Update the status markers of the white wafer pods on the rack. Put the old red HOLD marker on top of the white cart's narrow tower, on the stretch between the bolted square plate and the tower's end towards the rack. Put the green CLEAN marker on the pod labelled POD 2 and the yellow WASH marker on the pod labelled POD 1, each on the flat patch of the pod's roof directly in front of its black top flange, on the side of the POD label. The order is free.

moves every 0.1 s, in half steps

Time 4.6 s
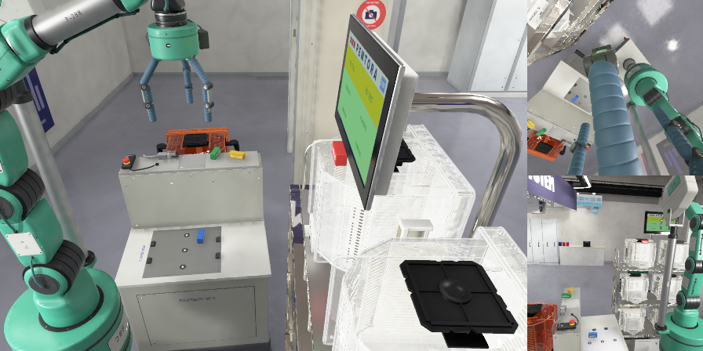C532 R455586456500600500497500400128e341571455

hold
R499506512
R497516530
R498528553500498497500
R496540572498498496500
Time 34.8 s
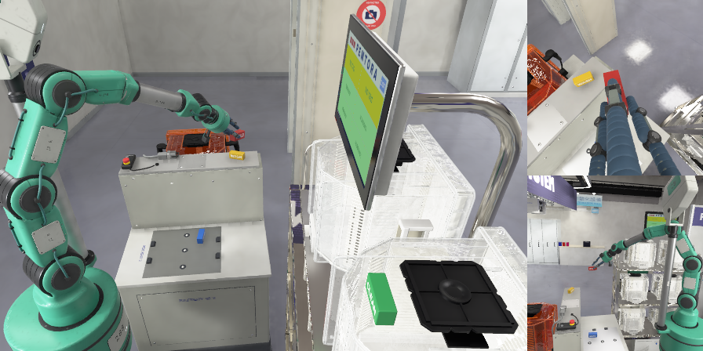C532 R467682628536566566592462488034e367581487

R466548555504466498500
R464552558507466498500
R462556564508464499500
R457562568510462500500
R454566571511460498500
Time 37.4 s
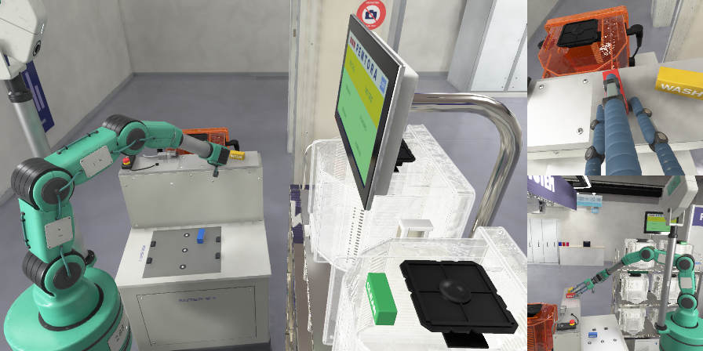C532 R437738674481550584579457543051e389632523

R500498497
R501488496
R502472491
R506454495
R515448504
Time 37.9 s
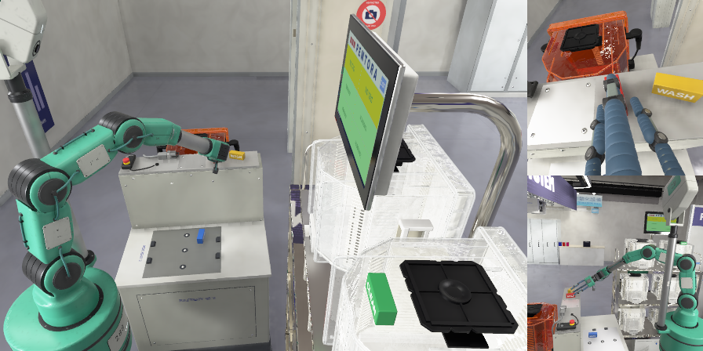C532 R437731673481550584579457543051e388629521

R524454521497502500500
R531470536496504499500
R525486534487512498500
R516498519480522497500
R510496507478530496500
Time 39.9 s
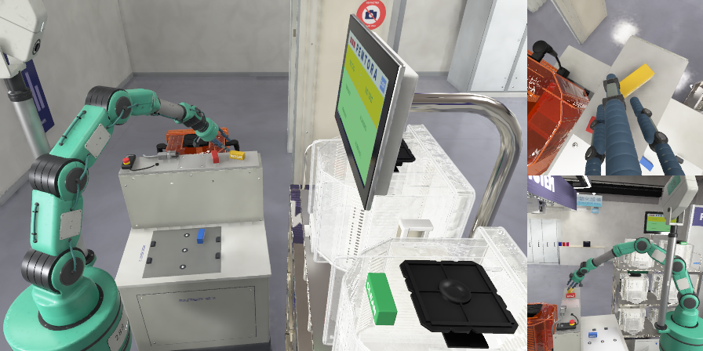C532 R449727683545575547589467467051e375614540

R508498503505538494500
R509496504506540492500
R506500505504540491500
R506500502504538491500
R506500502506538489500
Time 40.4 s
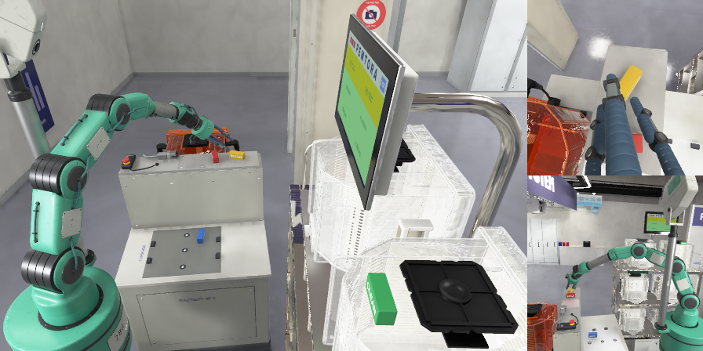C532 R451726684564570531569465437051e370623548

R506502502504538488500
R505500504503538490500
R506500505503538490500
R508500503501538488500
R505502504500538490500
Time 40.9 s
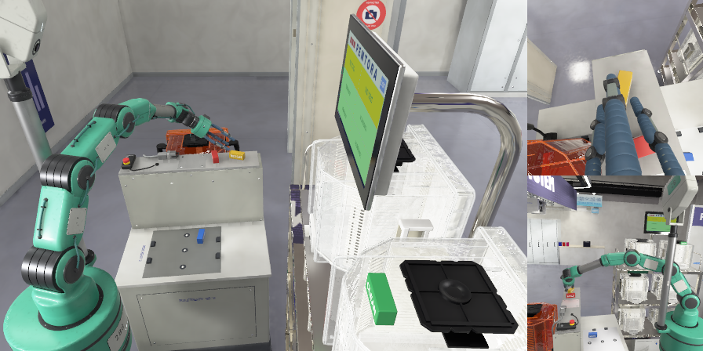C532 R453726685577563511543462418051e368637561

R505502504499538492500
R509500504499540492500
R508502506498538493511
R504504505498530496500
R502502504500524497500
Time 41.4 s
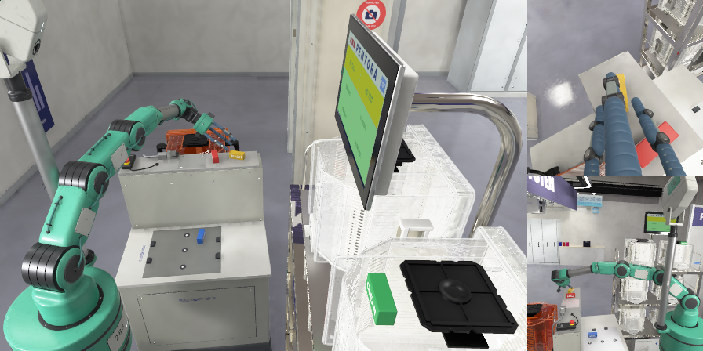C532 R455726687578559482509460409062e369659577

R502500504501520498500
R502504504500514500500
R503502500498506499500
R501498498
hold
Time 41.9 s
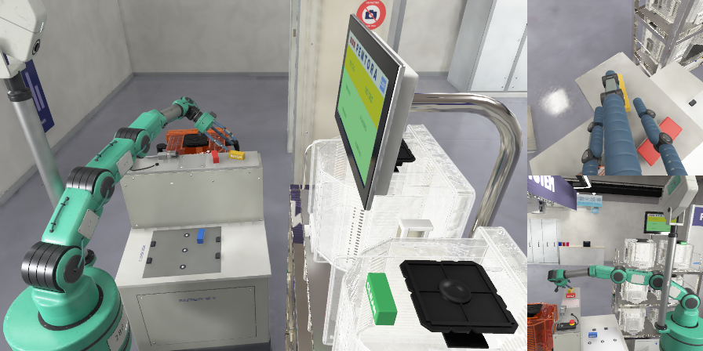C532 R455726687577559475501460409062e370670582

hold
R504512495
R508526489500502500500
R514538488
R516538492
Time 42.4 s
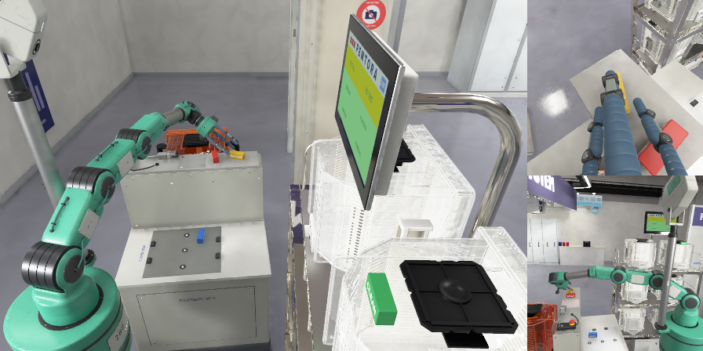C532 R457732686577559474500459409062e371671582

R515530494
R514522495
R507514498
R501504498
hold
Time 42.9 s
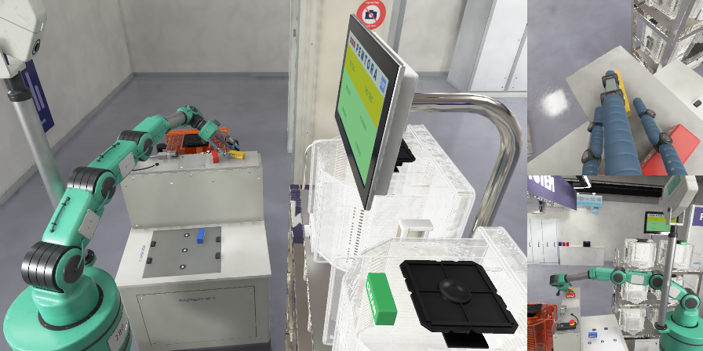C532 R459737685577559474500459409062e373673582

R500498500500500500460
R500500500500500500460
R500500500500500500460
hold
hold
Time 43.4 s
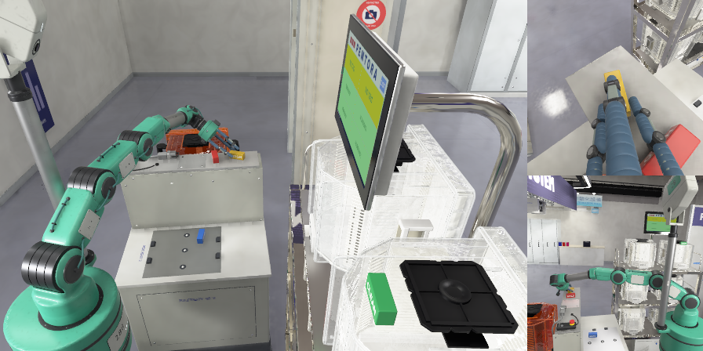C532 R460737685577559474500459409036e373673582

R501498498500500500460
R501498498500500500490
R501490498500500500490
R501476496500500500490
R502456487
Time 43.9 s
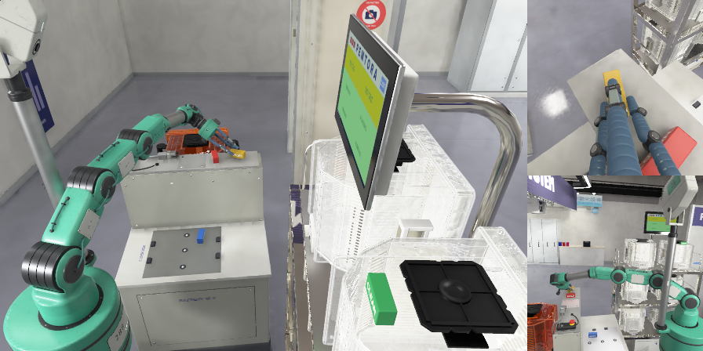C532 R460734684577558474500459409034e373671581

R508444473
R509444464502504501500
R510452463
R506468475499504502500
R501488488
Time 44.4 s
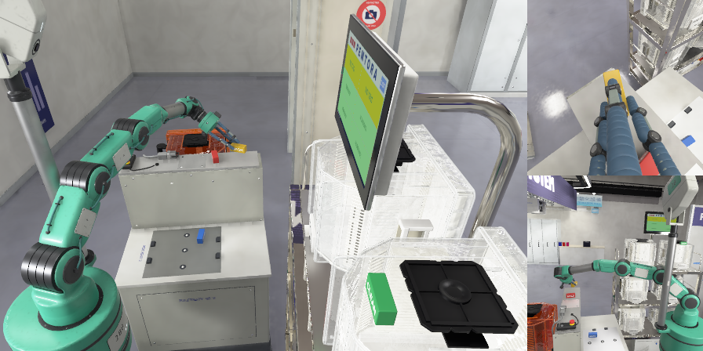C532 R462722677576559473499460408034e373657575

hold
R500500500
hold
hold
R506486482500502500500
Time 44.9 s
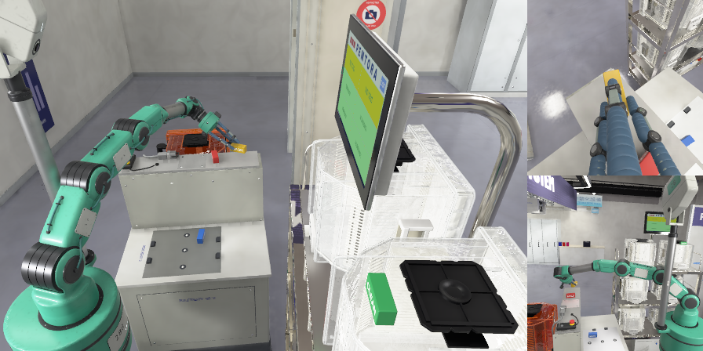C532 R462722676576559472498459409034e374657575

R512468461
R519448442500506500500
R521442428500508500500
R526442419499510502500
R527436410499512502500
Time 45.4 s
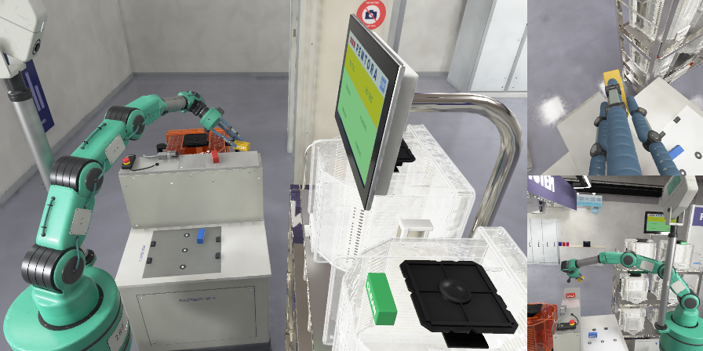C532 R468708658575559469493460409034e375640564

R529434412500512500500
R529438412499514502500
R527436410499514502500
R529436412500514500500
R529434412498516499500
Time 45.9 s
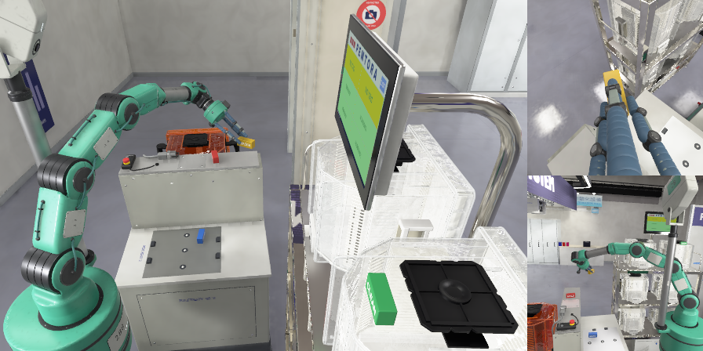C532 R475693637571559462485460409034e377623548

R529434412497516500500
R529432414499516502500
R529430414500516500500
R526430415500518500500
R528432413497518500500
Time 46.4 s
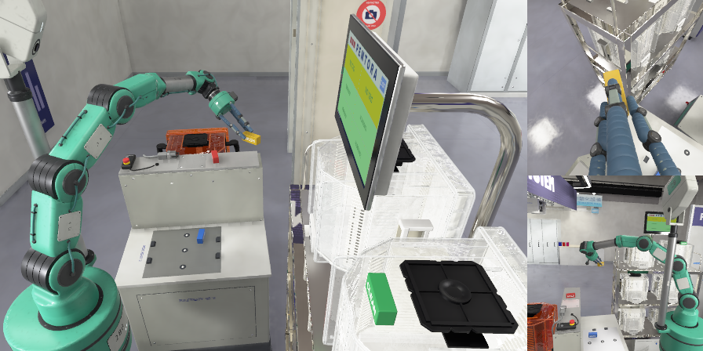C532 R483674611564559451471460413034e380611535

R528432413497518500500
R528432413498518499500
R526434412500518500500
R526436409499518502500
R527440408497518500500
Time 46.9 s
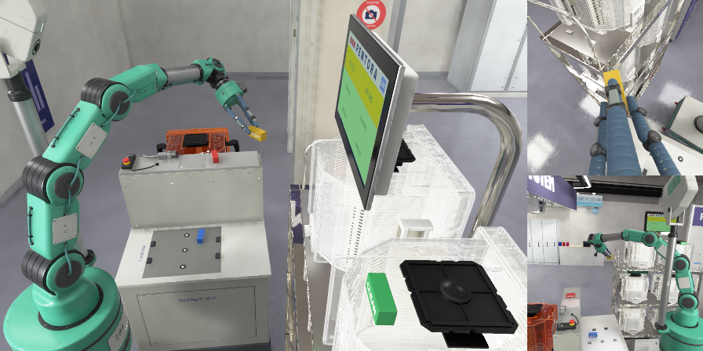C532 R490656587556559442458460419034e382602523

R525444406498518499500
R526446405498518499500
R526446402500518500500
R527448403500518500500
R529450404497516500500
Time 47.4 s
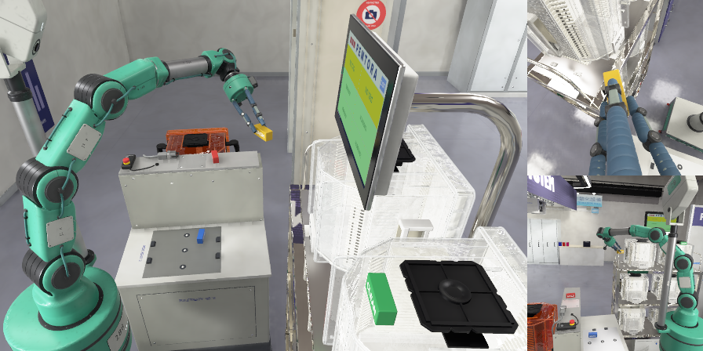C532 R497643561546559434446460426034e384595511

R532450407497516500500
R535450406500516500500
R540448410500516500500
R543444412498516499500
R550440423498516499500
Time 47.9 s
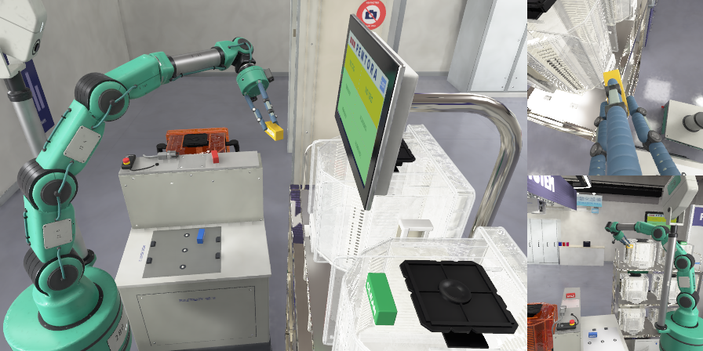C532 R506630539537560429436460434034e389592502

R558438429498514499500
R567438438498512499500
R572438444498512499500
R578444449497512498500
R581452448497512498500
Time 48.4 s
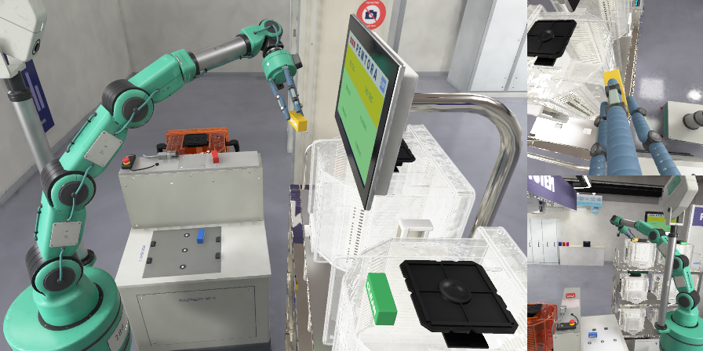C532 R527613521526560424428460443034e405598503

R583468440496510499500
R580488430496508499500
R570508420497508498500
R559522414497508498500
R547528418498506499500
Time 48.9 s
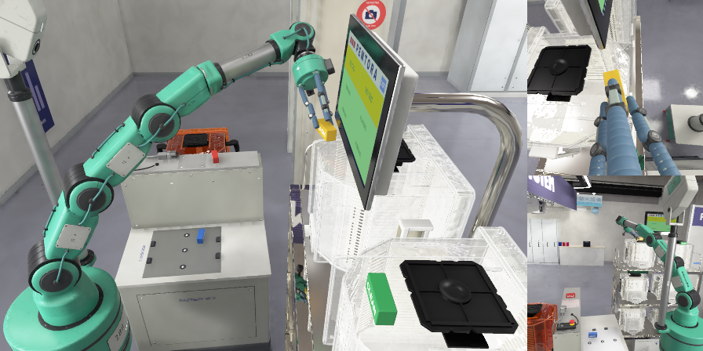C532 R545613500519559422423459451034e424608501

R537532430
R524528448
R514522461
R512520471
R508516479
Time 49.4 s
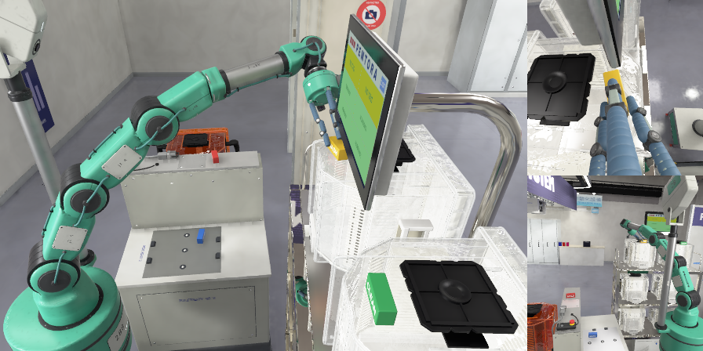C532 R551619488519559421423459451034e425607494

R504512485
R502508491
R501504496
hold
hold
R501504498500500500517
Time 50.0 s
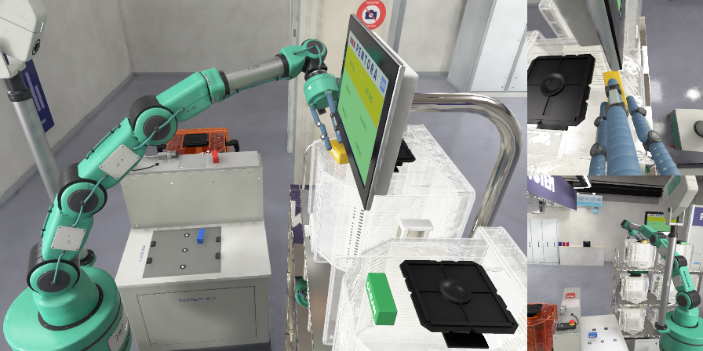C532 R551621486519559421423460451034e424606493

hold
hold
hold
hold
hold
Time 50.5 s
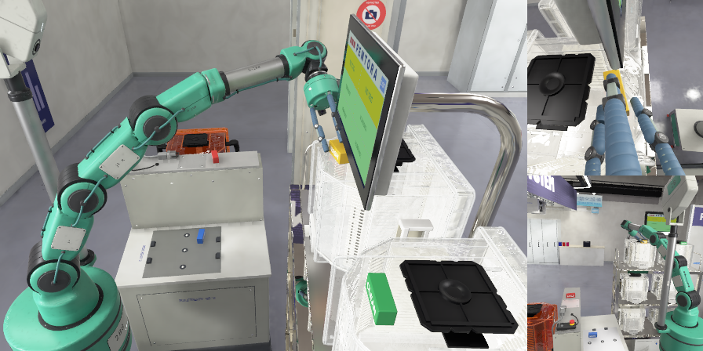C532 R552622486519558421423459451051e424606492

R497494508
R496486519
R488478536
R483470552
R475466566500496500540
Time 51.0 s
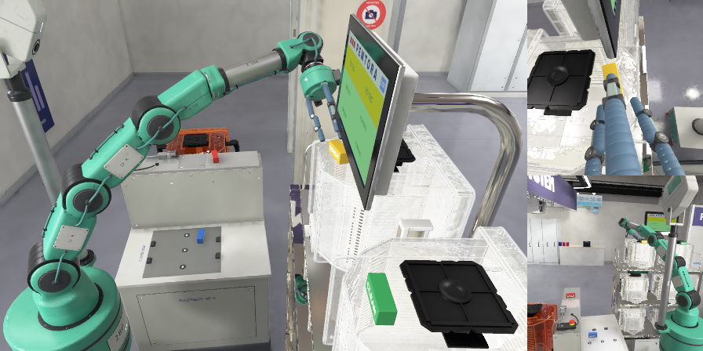C532 R549616495520559421423460451051e425608496

R467460578500490500540
R452456577500486500540
R444454568500482500540
R441458546500484500540
R437462518502486501531
